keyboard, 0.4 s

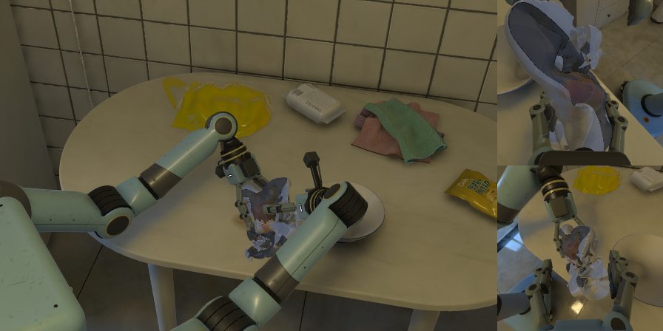R 95 1048 1013, -40 66 64, 90 13 43, 90. L 47 1138 1060, 44 72 -54, -78 0 -63, 70. Camera 1234, 1 68 73, 100 -1 0

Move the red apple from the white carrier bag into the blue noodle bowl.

R> a2 f3 s3 i14 q3 j2 z11 L> a16 r4 w28 x9
